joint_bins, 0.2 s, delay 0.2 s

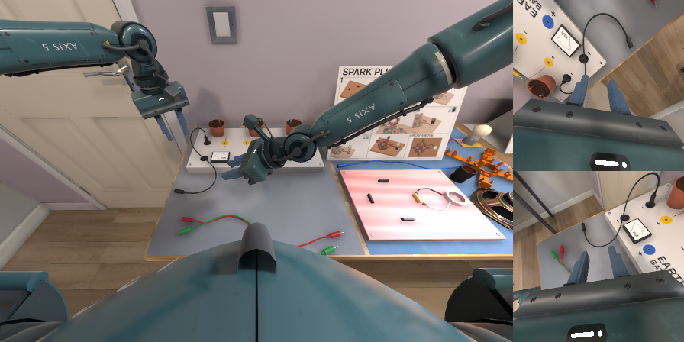R joints 121 15 -139 116 -52 -10 -18, 414 72 98, 20 78 -60, 97 -25 0, 36. L joints 116 41 -116 89 -68 81 -104, 507 224 150, -1 -5 -100, -57 82 -3, 36. Torso joints 315. Base. Head 0 49. Camera 108 0 441, 66 0 -75, 0 -100 0

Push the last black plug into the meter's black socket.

121 97 130 104 143 126 131 82 128 143 126 129 149 127 150 84 129 128 128 128 128 128
